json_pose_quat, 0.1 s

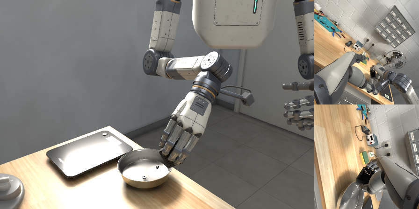R 424 -164 129, 0 -45 -89, 99 -12 6, 47, tips 14 14 124, 21 78 125, 4 75 126, -12 73 122, -27 73 109. L 412 68 270, -26 -94 -22, -97 25 5, 96, tips 15 12 123, 21 -106 124, 4 -106 125, -13 -107 122, -28 -104 102. Camera 1006 -165 506, -91 -7 -40, -8 100 -1
{"right": {"position": [0.424, -0.164, 0.129], "rotation": [0.175, 0.731, 0.641, -0.153], "gripper": 0.047, "thumb": [0.014, 0.014, 0.124], "index": [0.021, 0.078, 0.125], "middle": [0.004, 0.075, 0.126], "ring": [-0.012, 0.073, 0.122], "little": [-0.027, 0.073, 0.109]}, "left": {"position": [0.412, 0.068, 0.270], "rotation": [0.506, 0.489, -0.608, 0.368], "gripper": 0.096, "thumb": [0.015, 0.012, 0.123], "index": [0.021, -0.106, 0.124], "middle": [0.004, -0.106, 0.125], "ring": [-0.013, -0.107, 0.122], "little": [-0.028, -0.104, 0.102]}}

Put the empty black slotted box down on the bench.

{"right": {"position": [0.428, -0.156, 0.124], "rotation": [0.137, 0.760, 0.629, -0.088], "gripper": 0.033, "thumb": [0.014, 0.029, 0.122], "index": [0.020, 0.071, 0.125], "middle": [0.004, 0.068, 0.123], "ring": [-0.012, 0.071, 0.121]}}
